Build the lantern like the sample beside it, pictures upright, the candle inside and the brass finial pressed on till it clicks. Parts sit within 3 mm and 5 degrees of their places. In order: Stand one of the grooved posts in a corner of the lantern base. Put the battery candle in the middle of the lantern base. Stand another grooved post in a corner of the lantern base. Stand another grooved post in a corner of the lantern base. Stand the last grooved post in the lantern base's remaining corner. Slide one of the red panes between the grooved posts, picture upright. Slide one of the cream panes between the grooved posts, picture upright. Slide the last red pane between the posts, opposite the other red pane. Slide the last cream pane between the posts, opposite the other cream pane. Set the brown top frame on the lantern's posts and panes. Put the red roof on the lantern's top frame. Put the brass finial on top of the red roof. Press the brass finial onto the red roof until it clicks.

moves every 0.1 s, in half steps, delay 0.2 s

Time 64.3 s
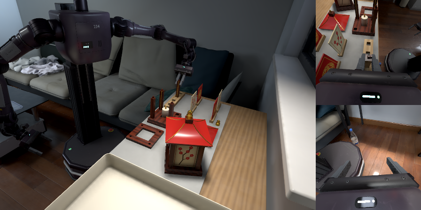C530 R345704468582557500500500400110e300584483 L539614520466567434411500546017e505554615

L497450480
L498470456
L497488431
L496500410
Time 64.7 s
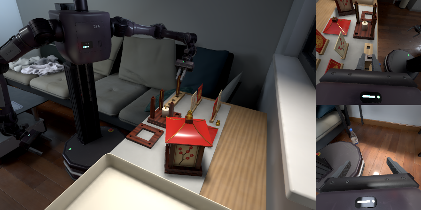C530 R345704468582557500500500400110e300584483 L539605518466567434411500546017e506552614

L495502395
L494504391
L494504394
L494502400499500499500
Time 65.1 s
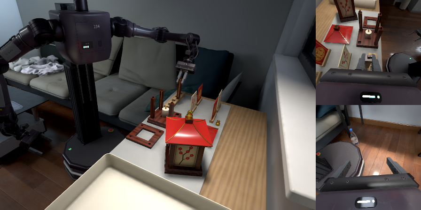C530 R345704468582557500500500400110e300584483 L538604500465567434411500546017e511557600

L496502407
L497500431
L498500456
L500498480
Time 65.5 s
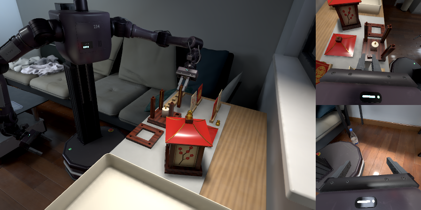C530 R345704468582557500500500400110e300584483 L537605477465567434411500546017e514559581

L499498496
hold
hold
hold
